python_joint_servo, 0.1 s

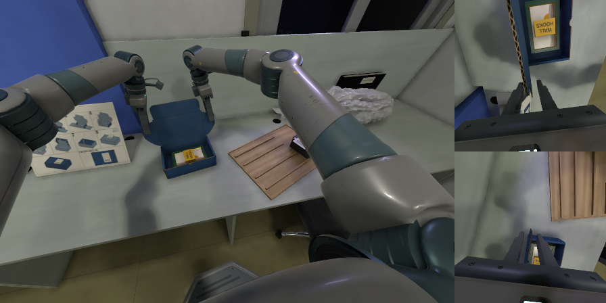R joints 99 14 -104 52 -81 93 -54, 775 -173 187, -3 -14 -99, -100 -2 4, 34. L joints 96 10 -97 50 93 -97 -50, 770 123 189, -4 14 -99, -100 -1 4, 36. Torso joints 635. Base. Head -20 46. Camera 133 -28 611, 65 -24 -72, -34 -94 0
right.servo_j([1.732, 0.245, -1.814, 0.916, -1.418, 1.616, -0.944])
right.gripper.move(0.034)
left.servo_j([1.684, 0.169, -1.685, 0.877, 1.631, -1.686, -0.865])
left.gripper.move(0.036)
torso.move(0.635)
base.move(0.000, 0.000, 0.000)
head.move(-0.351, 0.800)

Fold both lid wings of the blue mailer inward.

right.gripper.move(0.000)
left.gripper.move(0.000)
